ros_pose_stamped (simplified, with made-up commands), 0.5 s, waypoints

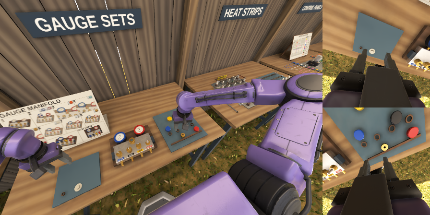R 400 -269 119, 0 1 -100, -27 -96 -1, 39. L 427 305 143, 0 0 -100, 19 -98 0, 50. Base. Camera 124 -32 644, 64 -28 -72, -40 -92 0
right_pose: {position: {x: 0.4005, y: -0.2693, z: 0.1187}, orientation: {x: -0.991, y: 0.136, z: 0.000, w: 0.003}}
right_gripper: {position: 0.0389}
left_pose: {position: {x: 0.4268, y: 0.3052, z: 0.1430}, orientation: {x: -0.995, y: -0.098, z: 0.001, w: 0.001}}
left_gripper: {position: 0.0500}
base: {forward: 0.0000, left: 0.0000, turn_left: 0.000}

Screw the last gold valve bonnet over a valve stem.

right_pose: {position: {x: 0.3972, y: -0.3060, z: 0.0459}, orientation: {x: -1.000, y: -0.015, z: 0.001, w: 0.001}}
left_pose: {position: {x: 0.4270, y: 0.3052, z: 0.1429}, orientation: {x: -0.995, y: -0.098, z: 0.001, w: 0.002}}
